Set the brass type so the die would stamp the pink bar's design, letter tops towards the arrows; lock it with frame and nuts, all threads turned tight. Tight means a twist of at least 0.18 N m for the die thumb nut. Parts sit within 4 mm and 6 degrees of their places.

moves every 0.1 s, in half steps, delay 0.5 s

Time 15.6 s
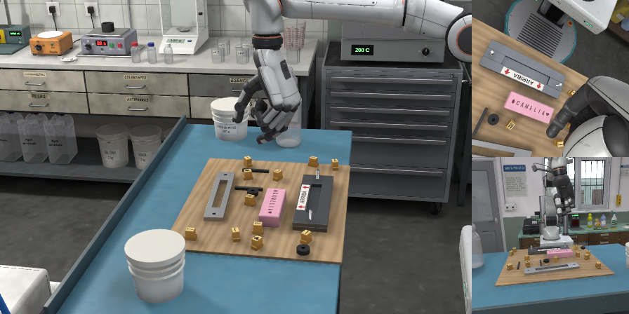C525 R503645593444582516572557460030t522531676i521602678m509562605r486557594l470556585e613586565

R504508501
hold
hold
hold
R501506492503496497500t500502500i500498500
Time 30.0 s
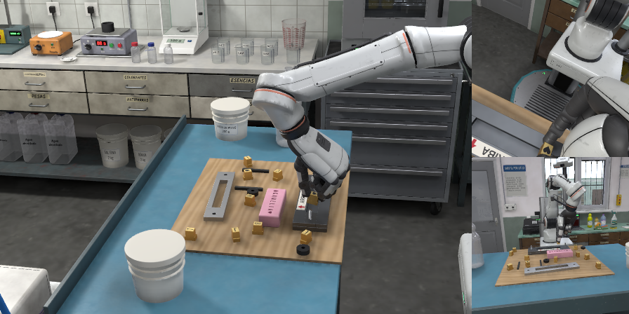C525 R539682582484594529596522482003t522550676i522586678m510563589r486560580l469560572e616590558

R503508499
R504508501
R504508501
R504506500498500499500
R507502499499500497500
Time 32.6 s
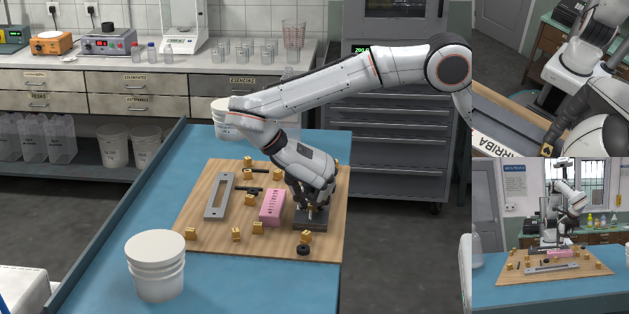C525 R537689582504598522599500483007t522547676i522588678m510563589r486559580l469560573e601599559

R502476505500502500500m499499510
R506470511499504502500m500500507r500499506l500500503
R512472529498510506500i499502500m500500507r500500503l500500502
R521480549496518511500r500500502l501500502
R530490577493528519500m500500503r500500502l501500503
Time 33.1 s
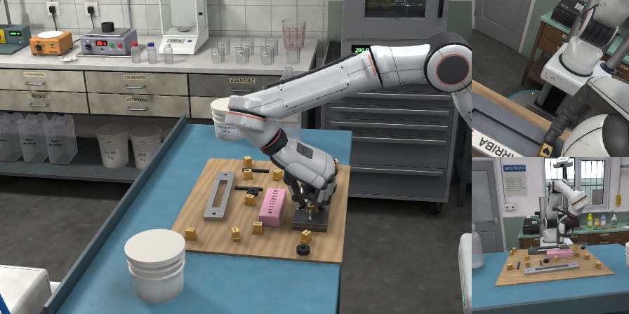C525 R537688582504598522599500483014t521542676i522592678m509562594r486558585l470556577e601598559

R537496595490534526500
R543498603487540532500i500499500
R544498606488544534500
R544498606490552530500
R542500605488562523500
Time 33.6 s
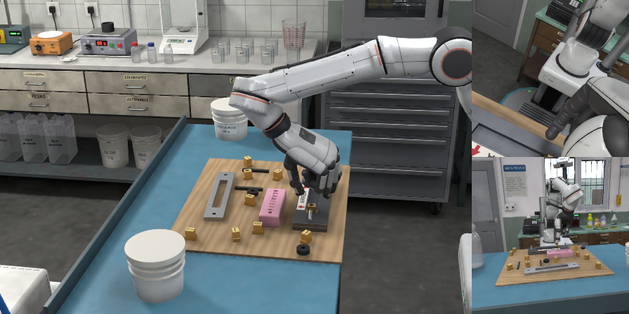C525 R539683588501598520597504475023t521536676i521599678m509561604r486557593l469556582e605596562

R538502604481568514500
R534508604474570505500
R531512601469566503500
R529514589468558504500
R523512565476542506500
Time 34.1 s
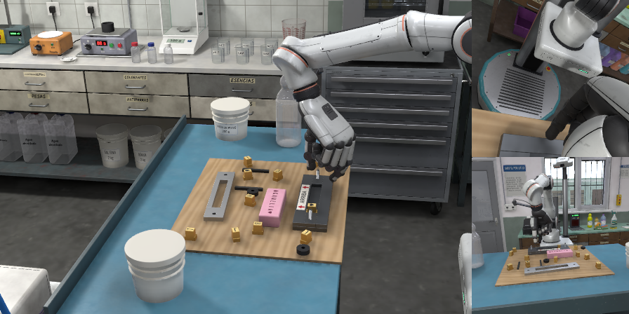C525 R549683615481597514575523438023t521535676i521598678m509561605r486557594l470556584e621589573

R517510539485526505500
R509504516495512502500
R503500503
R501498498502500501500
R500498496502500501500
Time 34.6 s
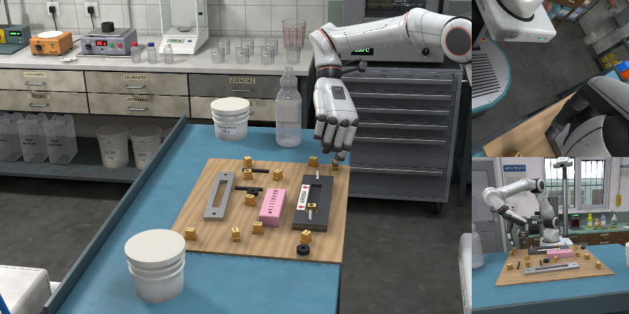C525 R558686643480598500517503401023t521535676i521598678m509561605r486557594l470556584e622598596

hold
R501500498i500498500
R504504495t500504501i500494500
R507510492503500499500
R507516492t500504500i500494500
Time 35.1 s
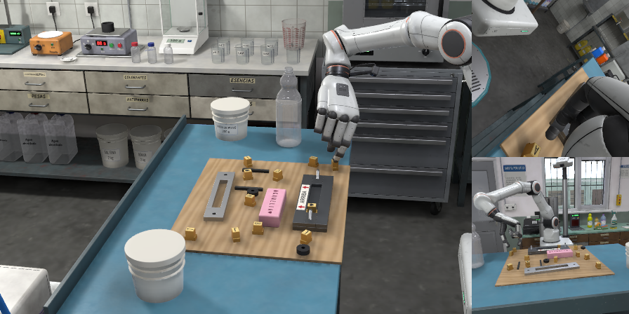C525 R560687647478597497508499400023t521535676i521598678m509561605r486557594l470556584e623598598

R504518495t500506500i500494500
R503516499t500506500i500494500
R503512499t500505500i501493500
R503508499t500505500i501493500
Rt500505500i501493500
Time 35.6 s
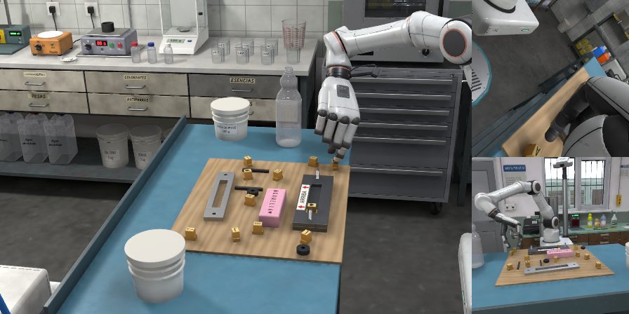C525 R560688646478598498508500400018t521538677i522594678m509561605r486557594l470556584e624598597

R501500498t500505500i500498500
Rt500504498i500495498r500500499
Rt500507497i501491497m500500496r500501496l500500497
Rt501511496i502487496r500500496l501500496
Ri502489496m500500495r500500496
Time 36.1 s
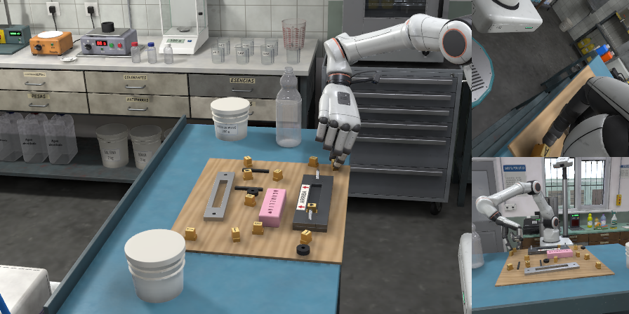C525 R561692646478598498508500400007t522545677i522585679m509562605r486557594l470556584e623598597

Rt501512497m500500495r500500496l501501496
Rt501511497r500500496
Rm500500496r500501496l501501497
R501486498m500500496r500501496l500501497
R501470496500498500500
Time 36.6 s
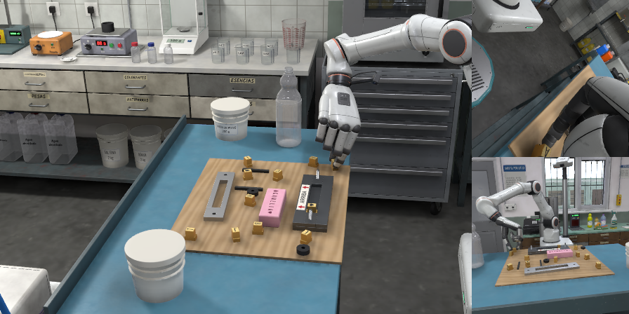C525 R561692646478598498508500400004t521546676i522582678m509562602r486557590l470556581e623598597

R498454484502490501500m500500496r499501496l500501497
R492442467504480501500m500500496l500501497
R483446441514462502500
R474462419525446502500m500501497r500502498l500501498
R469478399529436503500
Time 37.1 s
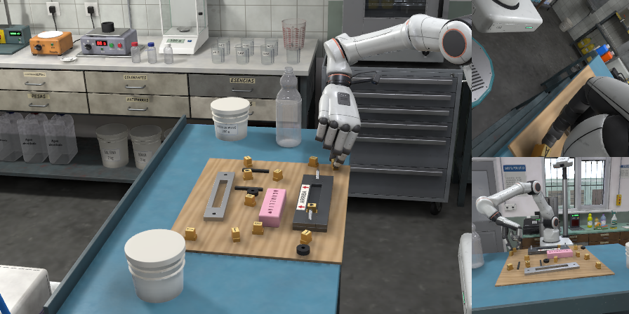C525 R561691646478598498508500400004t521547676i523582678m509562595r487558584l470558576e624598597

R468492392527432502500
R468498392519432501500m500501499r499502499
R466500398505436498500
R466502402494440498500
R466508402488444497500
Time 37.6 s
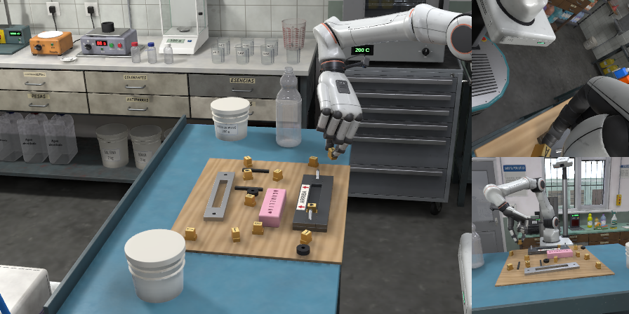C525 R556679632476597504540514409005t521547676i523582678m509563590r486559580l469559573e625591582

R469512410487450499500
R472512420490456503500
R481510441494464504500
R490506461497474503500
R497504481499486504500
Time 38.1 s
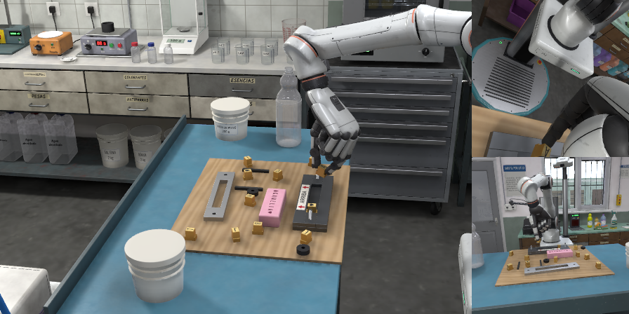C525 R547679607473596499581522446005t521547676i523582678m510564589r485561579l469559572e624588571

R500500496
hold
hold
hold
R502502501
